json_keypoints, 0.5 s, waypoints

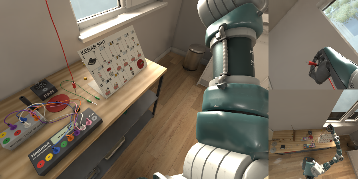R 605 -42 784, 17 99 2, 84 -15 52, 2, tips 18 34 106, 19 57 107, 7 45 62, -11 43 56, -22 42 51. Base. Camera 121 -43 600, 56 -33 -76, -51 -86 0
{"arm": {"points": [585.5, -160.5, 781.2, 596.2, -40.5, 778.2, 614.5, -43.8, 789.4], "thumb": [17.6, 34.4, 105.9], "index": [18.5, 56.8, 107.3], "middle": [6.6, 45.3, 62.2], "ring": [-10.5, 42.6, 55.9], "little": [-22.0, 41.9, 51.1]}, "base": [0.0, 0.0, 0.000]}

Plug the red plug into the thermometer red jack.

{"arm": {"points": [583.8, -116.9, 786.8, 595.1, 2.8, 781.9, 611.9, 0.0, 792.4], "thumb": [17.7, 38.6, 103.5], "index": [19.6, 51.4, 105.0], "middle": [6.6, 45.3, 62.1], "ring": [-10.7, 42.8, 55.5], "little": [-21.4, 41.1, 51.4]}, "base": [0.0, 0.1, 0.000]}
